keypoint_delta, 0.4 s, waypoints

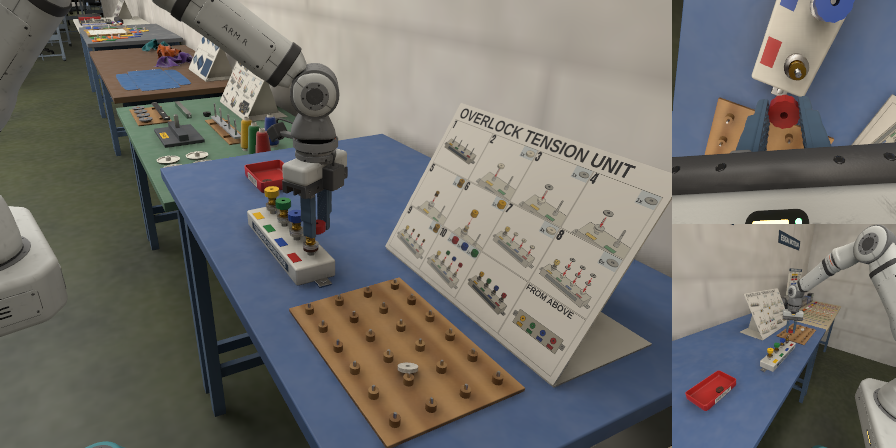R -35 393 794, -1 100 0, 59 0 81, 27. Camera 497, 0 44 90, 100 1 0

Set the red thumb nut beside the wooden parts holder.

R518517460493499534508499462
